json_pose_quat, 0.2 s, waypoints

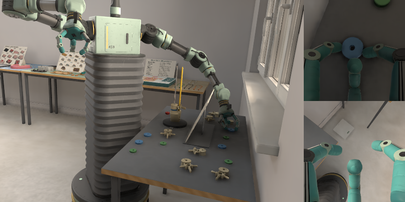R 526 -323 437, 58 -14 -80, -48 -85 -20, 50, tips 0 -34 139, 39 22 147, 18 -10 95. L 494 566 6, 62 -17 -77, -1 -98 21, 38, tips 0 25 134, 30 -18 147, 18 11 95. Base. Camera 1555 -480 523, -87 43 -25, 43 90 5
{"right": {"position": [0.526, -0.323, 0.437], "rotation": [0.017, -0.910, 0.272, -0.314], "gripper": 0.050, "thumb": [0.000, -0.034, 0.139], "index": [0.039, 0.022, 0.147], "middle": [0.018, -0.010, 0.095]}, "left": {"position": [0.494, 0.566, 0.006], "rotation": [0.101, 0.940, 0.028, 0.325], "gripper": 0.038, "thumb": [0.000, 0.025, 0.134], "index": [0.030, -0.018, 0.147], "middle": [0.018, 0.011, 0.095]}, "base": [0.000, 0.000, 0.000]}

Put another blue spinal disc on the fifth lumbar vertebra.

{"right": {"position": [0.526, -0.324, 0.437], "rotation": [0.017, -0.909, 0.272, -0.314], "thumb": [0.000, -0.033, 0.139]}, "left": {"position": [0.493, 0.566, 0.026], "gripper": 0.034, "thumb": [0.000, 0.024, 0.134], "index": [0.028, -0.015, 0.147], "middle": [0.017, 0.011, 0.095]}}
